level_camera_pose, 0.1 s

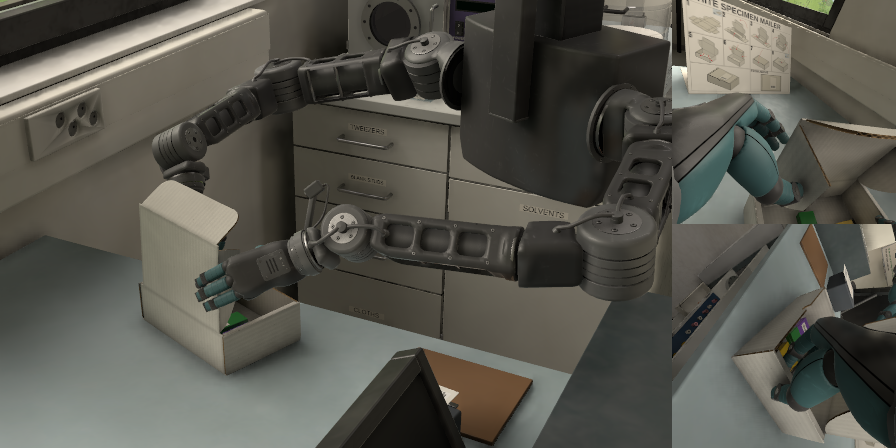R -256 806 1481, -34 88 -32, 78 8 -62, 3, tips 16 37 124, 23 57 125, 3 54 125, -13 51 121. L -175 702 1267, -57 59 58, 73 4 68, 50, tips 14 -14 124, 21 -79 125, 4 -79 125, -12 -80 122. Base. Camera 859, 0 43 90, 100 1 0
R436701620466588468578508438003t500500500i500500500m500500500r500500500 L456675567443559558573504568050t500500500i500500500m500500500r500500500 B500500500

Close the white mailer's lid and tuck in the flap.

R436703620466589469578508438000t503533484i497481492m501491495r501496498 L456675568443559557573504568024t503476496i500511498m500505499r500505500
